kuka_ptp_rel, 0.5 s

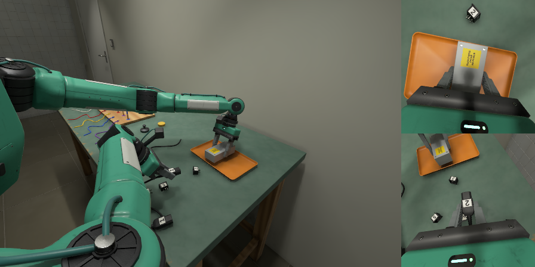R joints 81 -7 -101 102 -142 79 90, 472 233 89, 57 30 -76, 46 -89 0, 26. L joints 64 40 -57 51 81 -104 -135, 676 436 37, -28 -24 -93, -62 78 -2, 62. Torso joints 663. Camera 540 -264 510, 6 88 -48, 100 -6 2

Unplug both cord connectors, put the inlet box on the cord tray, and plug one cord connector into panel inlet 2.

R: PTP_REL {A1 -0.01, A2 -0.01, A3 0.01, A4 -0.07, A5 0.03, A6 -0.04, A7 -0.04}
R: GRIP(13.8)
L: PTP_REL {A1 -0.28, A2 -0.71, A3 -0.10, A4 -2.43, A5 -0.58, A6 1.08, A7 -2.26}
L: GRIP(78.6)
